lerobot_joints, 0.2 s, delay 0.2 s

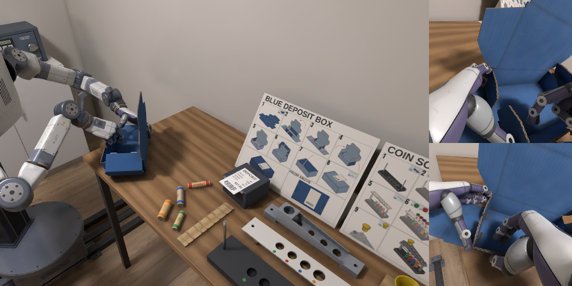R joints 48 20 -57 116 27 -89 74, 507 33 837, -1 34 -94, 100 3 0, 24, tips 14 25 124, 25 63 125, 7 64 125, -10 41 59, -22 41 53. L joints 35 49 -49 109 56 -30 72, 563 85 822, 4 -85 -52, -100 -6 2, 96, tips 15 29 113, 21 -124 111, 4 -125 112, -12 -121 113, -29 -117 92. Torso joints 584. Base. Camera 962 -979 1553, -3 81 -58, 100 4 0
{"right_j1.pos": 47.9, "right_j2.pos": 19.8, "right_j3.pos": -56.8, "right_j4.pos": 115.8, "right_j5.pos": 27.3, "right_j6.pos": -88.8, "right_j7.pos": 73.7, "right_grip.pos": 25, "right_thumb_x.pos": 14.1, "right_thumb_y.pos": 24.7, "right_thumb_z.pos": 123.7, "right_index_x.pos": 24.5, "right_index_y.pos": 62.9, "right_index_z.pos": 124.5, "right_middle_x.pos": 6.8, "right_middle_y.pos": 64.4, "right_middle_z.pos": 124.5, "right_ring_x.pos": -9.8, "right_ring_y.pos": 41.2, "right_ring_z.pos": 59.1, "right_little_x.pos": -21.8, "right_little_y.pos": 41.0, "right_little_z.pos": 53.2, "left_j1.pos": 34.7, "left_j2.pos": 48.7, "left_j3.pos": -49.3, "left_j4.pos": 108.6, "left_j5.pos": 56.2, "left_j6.pos": -30.0, "left_j7.pos": 71.8, "left_grip.pos": 100, "left_thumb_x.pos": 15.2, "left_thumb_y.pos": 28.7, "left_thumb_z.pos": 112.7, "left_index_x.pos": 20.8, "left_index_y.pos": -124.5, "left_index_z.pos": 111.3, "left_middle_x.pos": 3.7, "left_middle_y.pos": -125.4, "left_middle_z.pos": 112.2, "left_ring_x.pos": -12.2, "left_ring_y.pos": -121.2, "left_ring_z.pos": 112.8, "left_little_x.pos": -28.6, "left_little_y.pos": -117.2, "left_little_z.pos": 92.1, "t1.pos": 583.9, "forward.pos": 0.0, "left.pos": 0.0, "turn_left.pos": 0.0}

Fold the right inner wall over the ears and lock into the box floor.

{"right_j1.pos": 51.9, "right_j2.pos": 24.1, "right_j3.pos": -51.4, "right_j4.pos": 119.5, "right_j5.pos": 37.2, "right_j6.pos": -88.7, "right_j7.pos": 65.1, "right_grip.pos": 80, "right_thumb_x.pos": 16.5, "right_thumb_y.pos": -5.8, "right_thumb_z.pos": 122.3, "right_index_x.pos": 23.5, "right_index_y.pos": 84.3, "right_index_z.pos": 125.3, "right_middle_x.pos": 6.7, "right_middle_y.pos": 83.8, "right_middle_z.pos": 125.3, "right_ring_x.pos": -9.8, "right_ring_y.pos": 40.7, "right_ring_z.pos": 64.5, "right_little_x.pos": -20.8, "right_little_y.pos": 38.8, "right_little_z.pos": 58.7, "left_j1.pos": 34.6, "left_j2.pos": 48.6, "left_j3.pos": -49.2, "left_j4.pos": 108.6, "left_j5.pos": 55.9, "left_j6.pos": -30.1, "left_j7.pos": 72.0, "left_grip.pos": 100, "left_thumb_x.pos": 15.1, "left_thumb_y.pos": 32.9, "left_thumb_z.pos": 110.3, "left_index_x.pos": 20.7, "left_index_y.pos": -125.9, "left_index_z.pos": 110.7, "left_middle_x.pos": 3.7, "left_middle_y.pos": -126.4, "left_middle_z.pos": 112.2, "left_ring_x.pos": -12.2, "left_ring_y.pos": -126.9, "left_ring_z.pos": 108.1, "left_little_x.pos": -29.6, "left_little_y.pos": -122.1, "left_little_z.pos": 87.2, "t1.pos": 583.9, "forward.pos": -0.1, "left.pos": -0.1, "turn_left.pos": 0.0}
